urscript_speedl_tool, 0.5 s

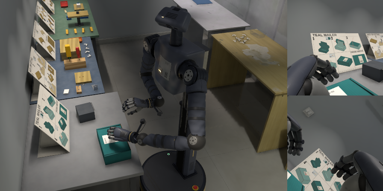R -114 1150 1409, -83 54 -14, -47 -82 -33, 40, tips 15 20 124, 21 74 126, 4 74 126, -13 75 122, -28 77 109. L -179 1187 1266, -42 62 66, 87 48 9, 45, tips 11 -15 124, 21 -74 125, 4 -74 125, -12 -75 122, -28 -77 109. Base. Camera 1327, 0 59 81, 100 1 0

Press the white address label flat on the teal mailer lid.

speedl(in_tool([0.000, 0.000, 0.000, 0.00, 0.00, 0.00]), a=5) # right
rq_move(148) # right
set_thumb([0.000, 0.000, 0.000]) # right
set_index([0.000, 0.000, 0.000]) # right
set_middle([0.000, 0.000, 0.000]) # right
set_ring([0.000, 0.000, 0.000]) # right
set_little([0.000, 0.000, 0.000]) # right
speedl(in_tool([-0.018, -0.008, -0.217, 0.10, -0.02, -0.36]), a=5) # left
rq_move(122) # left
set_thumb([0.004, 0.001, 0.000]) # left
set_index([0.000, -0.005, 0.000]) # left
set_middle([0.000, -0.005, 0.000]) # left
set_ring([0.000, -0.005, 0.000]) # left
set_little([0.000, -0.005, 0.000]) # left
set_base([0.000, 0.000, 0.000])
